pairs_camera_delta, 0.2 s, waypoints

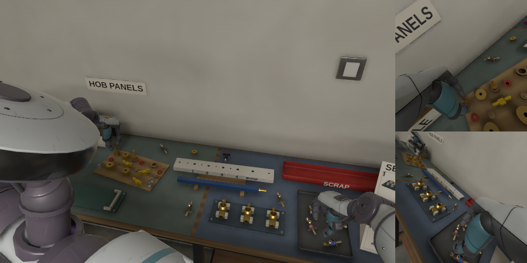R 397 294 1028, -5 75 66, -19 -66 73, 28, tips 21 24 153, 22 91 155, 9 54 93. L -381 57 1437, 0 84 54, -43 49 -76, 3, tips 29 -37 154, 30 -77 154, 8 -44 93. Base. Camera 954, -3 -81 -59

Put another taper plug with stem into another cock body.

R: position x=+0 y=+0 z=+0 grip=-1 thumb thumb_x=+0 thumb_y=+1 thumb_z=+0 index index_x=+0 index_y=-1 index_z=+0 middle middle_x=+0 middle_y=+0 middle_z=+0 | L: position x=+0 y=-1 z=+1 grip=-1 thumb thumb_x=+0 thumb_y=+0 thumb_z=+0 index index_x=+0 index_y=+0 index_z=+0 middle middle_x=+0 middle_y=+0 middle_z=+0 | base forward=+0 left=+0 turn_left=+0.0
